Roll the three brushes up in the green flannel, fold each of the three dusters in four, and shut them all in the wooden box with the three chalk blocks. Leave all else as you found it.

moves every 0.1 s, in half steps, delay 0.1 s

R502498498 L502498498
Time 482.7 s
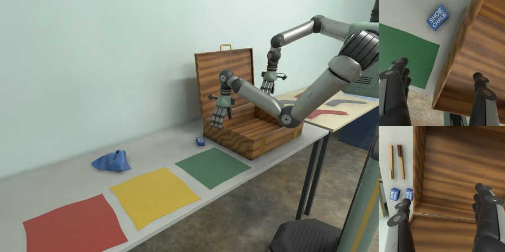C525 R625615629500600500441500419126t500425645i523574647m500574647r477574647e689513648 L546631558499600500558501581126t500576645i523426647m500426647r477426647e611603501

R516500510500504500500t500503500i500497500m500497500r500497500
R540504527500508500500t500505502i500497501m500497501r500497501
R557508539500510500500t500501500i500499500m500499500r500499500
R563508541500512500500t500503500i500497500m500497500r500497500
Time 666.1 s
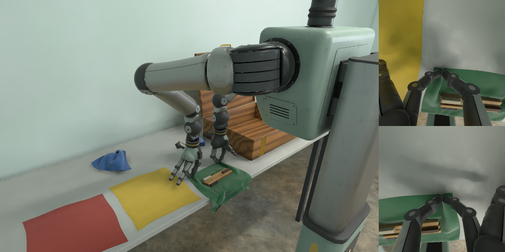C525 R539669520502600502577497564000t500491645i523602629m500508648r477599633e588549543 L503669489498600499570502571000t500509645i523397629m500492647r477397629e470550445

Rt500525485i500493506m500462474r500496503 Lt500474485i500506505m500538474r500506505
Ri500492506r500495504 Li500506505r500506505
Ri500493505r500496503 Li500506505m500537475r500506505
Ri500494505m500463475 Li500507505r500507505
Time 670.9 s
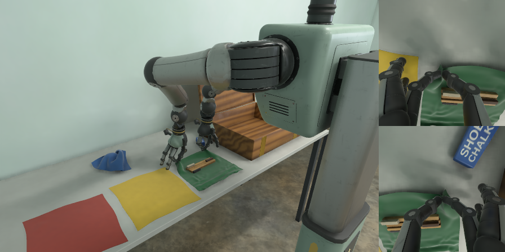C525 R523664543496600505578500563000t500491645i523578645m500508647r477578645e585544542 L487664513495600506573500568000t500509645i523422645m500493647r477422645e475546452

R510486488504500502500 L510486488504500504500
R512488486504500502500 L510488488
R512488486504500504500 L510488486502500502500
R512488488504500504500 L510488486504500504500
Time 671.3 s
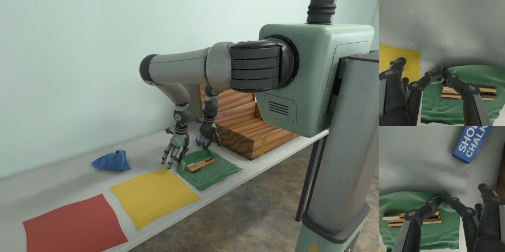C525 R525661541494599508577500563000t500491645i523578645m500508647r477578645e587542544 L489661511493599508573500568000t500509645i523422645m500493647r477422645e473543450

R512490486 L512490486504500504500
R512492486504500502500 L512492486504500504500
R512494486504500504500 L512492484504500504500
R514494484504500504500 L512494484504500502500
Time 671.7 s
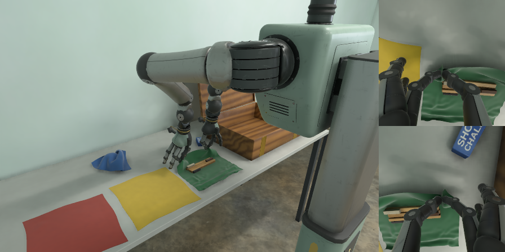C525 R527659538491599511577500563000t500491645i523578645m500508647r477578645e590541545 L491659508490599511574500568000t500509645i523422645m500493647r477422645e471542448

R514494484504500504500 L512494484504500502500
R512496484504500504500 L512496484504500504500
R512498486 L512498484504500504500
R514500486502500502500 L514500484
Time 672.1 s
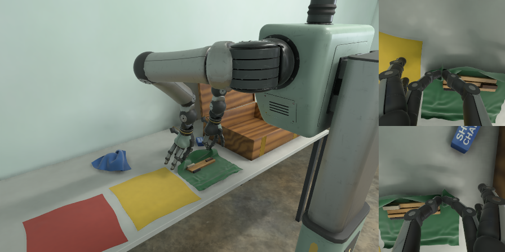C525 R529659536489598513577500563000t500491645i523578645m500508647r477578645e592541546 L493658505488598514574499568000t500509645i523422645m500493647r477422645e470542446

R514502484504500502500 L514502484502500502500
R514502484504500502500 L512502486504500504500
R512504484504500502500 L512504486
R512504486504500504500 L514504484504500502500
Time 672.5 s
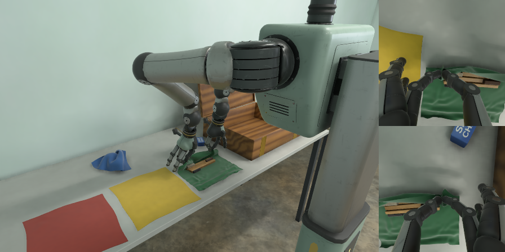C525 R532659532487598516577500563000t500491645i523578645m500508647r477578645e593542546 L496659502486598516574499568000t500509645i523422645m500493647r477422645e469543445

R512506484 L512506486504500502500
R512506486502500502500 L512506486504500502500
R512508486502500502500 L512508486502500502500
R510508488504500502500 L510510486502500502500
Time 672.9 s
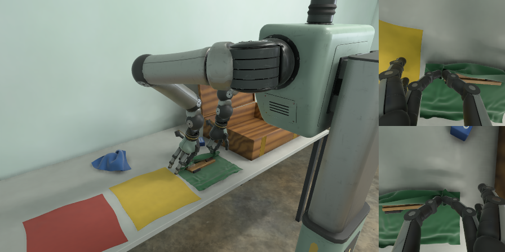C525 R534661530485597518577500564000t500491645i523578645m500508647r477578645e594543547 L498660500485597519574499568000t500509645i523422645m500493647r477422645e469544445

R510510488 L510510488502500502500
R510510488502500502500 L510510488502500502500
R510512490 L510510490
R508512490 L508512490
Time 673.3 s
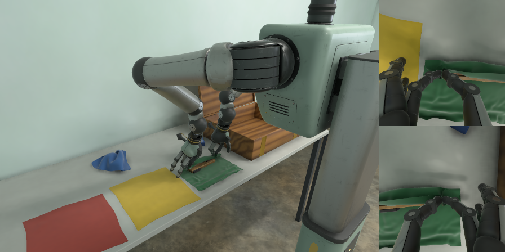C525 R536663527484597520577500564000t500491645i523578645m500508647r477578645e594545546 L500663497483597520574499568000t500509645i523422645m500493647r477422645e469546444

R506506494
L502502496
hold
hold
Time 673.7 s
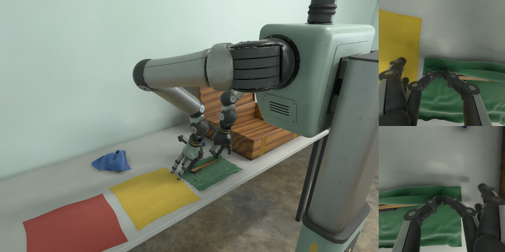C525 R537665526484597520577500564000t500491645i523578645m500508647r477578645e594546546 L501665496483597520574499568000t500509645i523422645m500493647r477422645e470547444

hold
hold
hold
L500498500
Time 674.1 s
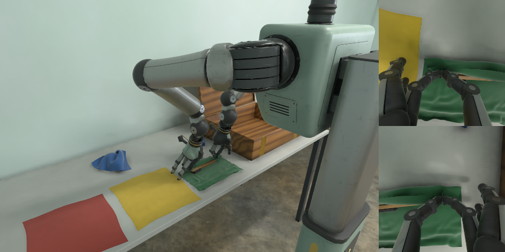C525 R537665526484597520577500564000t500491645i523578645m500508647r477578645e594546546 L501665496483597520574499568000t500509645i523422645m500493647r477422645e470547444

hold
hold
hold
hold
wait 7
